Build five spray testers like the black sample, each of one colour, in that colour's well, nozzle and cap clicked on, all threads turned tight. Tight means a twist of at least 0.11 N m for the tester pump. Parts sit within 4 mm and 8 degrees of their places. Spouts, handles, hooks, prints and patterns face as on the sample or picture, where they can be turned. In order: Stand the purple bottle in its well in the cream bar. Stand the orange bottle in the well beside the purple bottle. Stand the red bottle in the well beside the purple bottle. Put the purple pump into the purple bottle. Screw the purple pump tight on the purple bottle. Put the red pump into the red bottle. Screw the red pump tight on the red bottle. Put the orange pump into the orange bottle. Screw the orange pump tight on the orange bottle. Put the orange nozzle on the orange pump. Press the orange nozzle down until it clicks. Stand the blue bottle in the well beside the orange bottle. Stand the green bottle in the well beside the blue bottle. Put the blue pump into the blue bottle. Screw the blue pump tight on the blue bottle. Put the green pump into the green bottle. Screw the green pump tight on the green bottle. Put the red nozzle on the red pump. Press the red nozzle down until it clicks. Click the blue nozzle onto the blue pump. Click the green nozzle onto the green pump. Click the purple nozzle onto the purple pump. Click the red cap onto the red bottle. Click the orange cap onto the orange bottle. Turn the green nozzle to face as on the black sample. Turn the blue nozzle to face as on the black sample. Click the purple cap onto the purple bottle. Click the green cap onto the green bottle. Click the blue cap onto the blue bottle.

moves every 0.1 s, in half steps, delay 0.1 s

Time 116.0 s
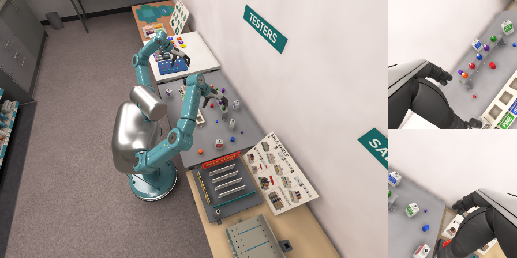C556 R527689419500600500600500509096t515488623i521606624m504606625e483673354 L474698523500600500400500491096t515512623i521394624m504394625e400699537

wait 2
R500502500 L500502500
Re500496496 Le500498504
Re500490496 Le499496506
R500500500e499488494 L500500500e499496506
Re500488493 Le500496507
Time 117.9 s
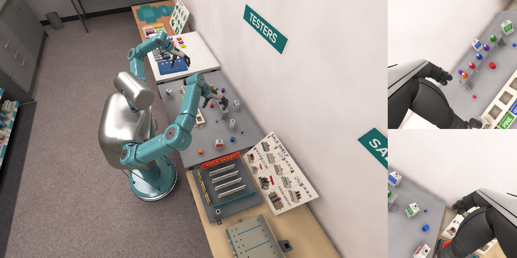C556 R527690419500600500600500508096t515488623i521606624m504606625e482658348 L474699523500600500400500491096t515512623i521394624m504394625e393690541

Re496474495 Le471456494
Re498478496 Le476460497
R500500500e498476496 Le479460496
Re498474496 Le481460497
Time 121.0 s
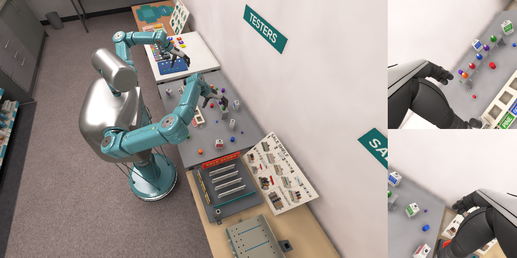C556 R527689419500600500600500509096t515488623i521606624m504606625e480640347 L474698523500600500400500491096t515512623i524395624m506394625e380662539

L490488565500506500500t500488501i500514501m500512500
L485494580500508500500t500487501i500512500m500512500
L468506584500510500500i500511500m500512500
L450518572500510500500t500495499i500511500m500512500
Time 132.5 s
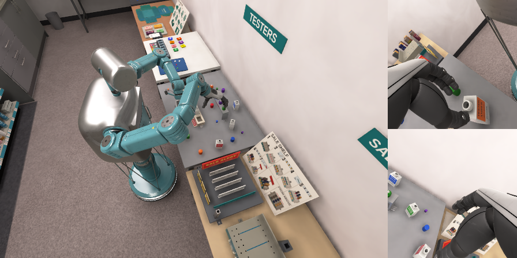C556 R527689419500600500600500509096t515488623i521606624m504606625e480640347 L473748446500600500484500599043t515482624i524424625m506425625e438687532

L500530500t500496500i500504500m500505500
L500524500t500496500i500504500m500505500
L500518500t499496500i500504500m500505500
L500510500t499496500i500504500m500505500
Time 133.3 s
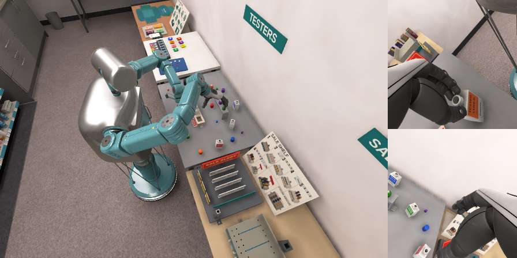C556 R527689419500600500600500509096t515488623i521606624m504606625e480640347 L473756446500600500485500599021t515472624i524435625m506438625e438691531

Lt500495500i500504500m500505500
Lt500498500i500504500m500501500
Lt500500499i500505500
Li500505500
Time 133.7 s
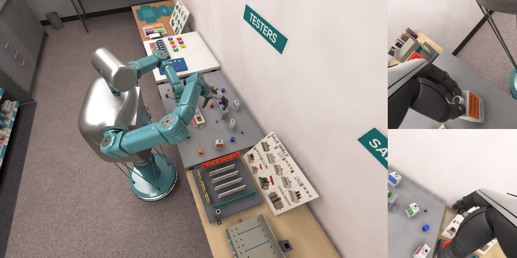C556 R527689419500600500600500509096t515488623i521606624m504606625e480640347 L473756446500600500485500599013t515469625i524440625m506441626e438691531

Lt500492498i500502499m500504498
Lt501485496i499502498m500507497
L500496500t501489498i499500499m500505499
L500480500500494500500t501490498i499503499m500505498
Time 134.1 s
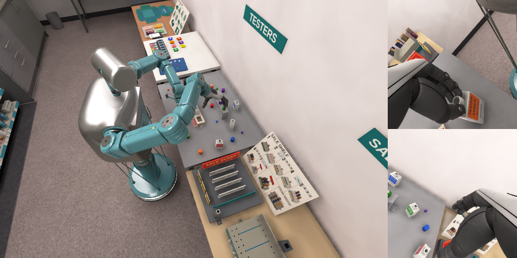C556 R527689419500600500600500509096t515488623i521606624m504606625e480640347 L473756446500600500485500599011t515468624i524441625m507442625e438691531

L501458503500486500500t501489497i499505498m499507497
L507436511500478500500t501488497i499506498
L515422526500472500500t501488496e473460523
L527422548500468500500t501487496i499506498m500508497e461456528
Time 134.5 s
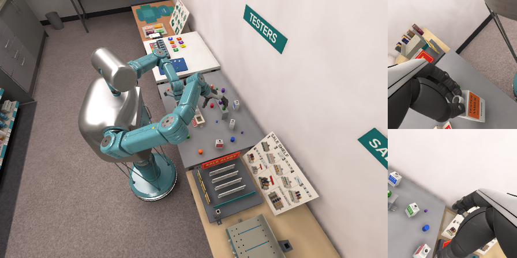C556 R527689419500600500600500509096t515488623i521606624m504606625e480640347 L473748447500600500476500597011t515467624i524441625m506442625e436687533

L536432567499466502500t501485495i499507498m500508496e452458527
L543450581499466502500t502484495m500509496
L550466590500466500500i498508498
L552480594500464500500
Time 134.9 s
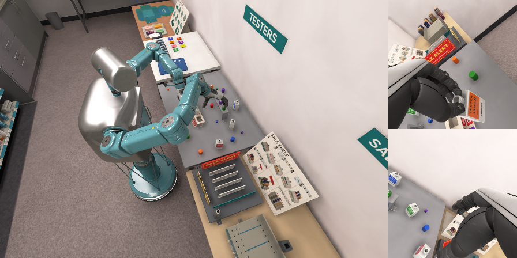C556 R527689419500600500600500509096t515488623i521606624m504606625e480640347 L480734460499600499453500588010t515466624i524441625m507442625e426679538

L554490595500464500500
L552506594500464500500
L548524589500466500500t500489497i499505498m499507497
L534548566500468500500t500488496
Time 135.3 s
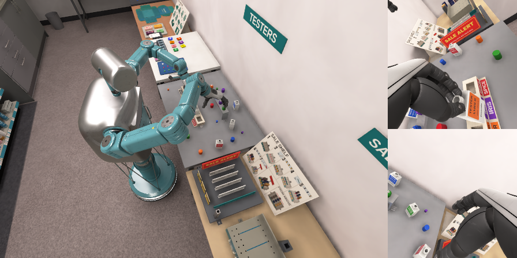C556 R527689419500600500600500509096t515488623i521606624m504606625e480640347 L490731478499600499434500575010t516466624i524441626m507442625e418677541

L521564539500472500500t501486495i499506497m499508496
L509558515501480498500t501484495i499507497m500509496
L502542504501486498500
L500522500t501484495
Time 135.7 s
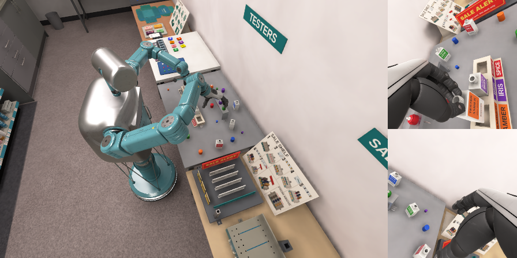C556 R527689419500600500600500509096t515488623i521606624m504606625e480640347 L497743490499600498418501557010t516466624i524441625m506442625e417679541

L500508500t500489497i499505499m499507497
hold
hold
L498500499504500498500
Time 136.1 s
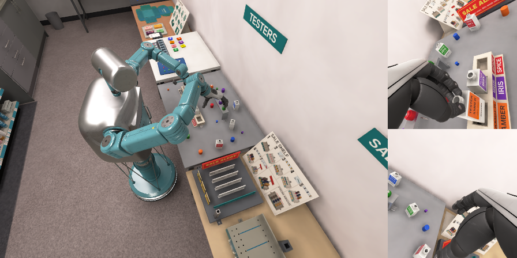C556 R527689419500600500600500509096t515488623i521606624m504606625e480640347 L497746490500600498416501555011t515467624i524441625m506442625e417680541

L497500501507500497500
hold
L500498500501500498500
hold
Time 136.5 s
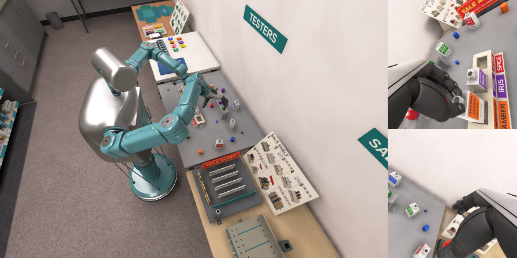C556 R527689419500600500600500509096t515488623i521606624m504606625e480640347 L496746491501600501416500555011t515467624i524441625m506442625e417680541

L500500500
hold
hold
L500502500499500502500
L499506502496502502500
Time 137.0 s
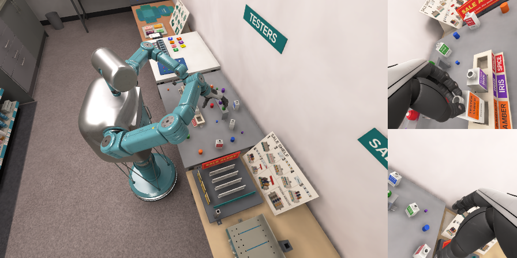C556 R527689419500600500600500509096t515488623i521606624m504606625e480640347 L497746491502600501416501555011t515467624i524441625m506442625e417680541

L499514502
L500522500
L499526497
L500524500
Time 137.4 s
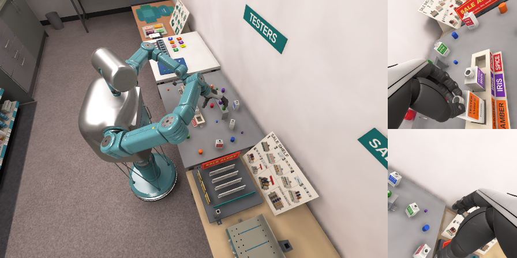C556 R527689419500600500600500509096t515488623i521606624m504606625e480640347 L496749491501600500417501556011t515467624i524441625m506442625e417681541

L499520502
L500516500
L500512500
L500508500
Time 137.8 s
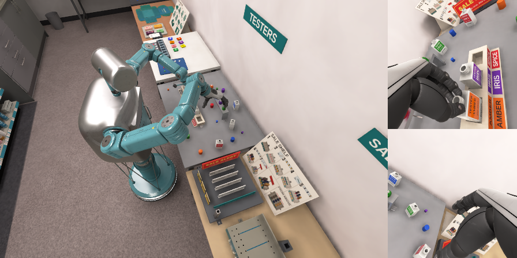C556 R527689419500600500600500509096t515488623i521606624m504606625e480640347 L496753491501600500417501555011t515467624i524441625m506442625e418682540

L500506500
hold
Lt501487496i499505498
Lt501488496
Lt501487496m500508497
Lt501485495i498506498m500509496
R499498497 Lt501488496i499505498m500507497
R493494484500496500500 Lt500496499i500502499m500502499
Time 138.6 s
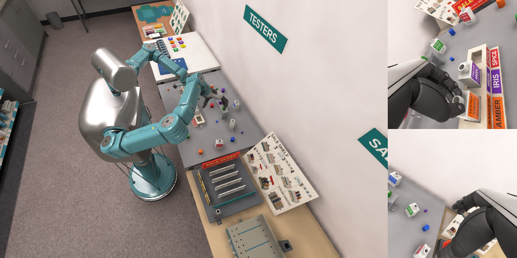C556 R527689419500600500600500509096t515488623i521606624m504606625e480640347 L496754491501600500417501556010t515467624i524441625m506442626e418683540

R485488464500492500500 L500500500t500501500i501500500m499499500
R476490440500488500500 L500498500t500501500i500499500m499499500
R468494423500484500500 L500494500t500502500i500498500m500498500
R460498409500480500500e472500390 L501480498t500502500i500497500m500497500
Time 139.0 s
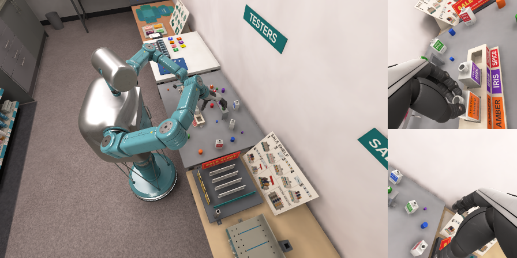C556 R524688412500600500599500514096t515488623i521606624m504606625e479639338 L496754491501600500417501556013t515469625i525440625m506441626e418683540

R458500401500480500500e464508385 L504466490t500505500i500494500m500492500
R458502398499480502500e456518385 L516462467t500510500i500489501m500488500e525490494
R458504398499478502500e449526390 L530466441t500513500i499486501m500485500
R459506399499478502500e439532391 L540474421500498500500i499489500
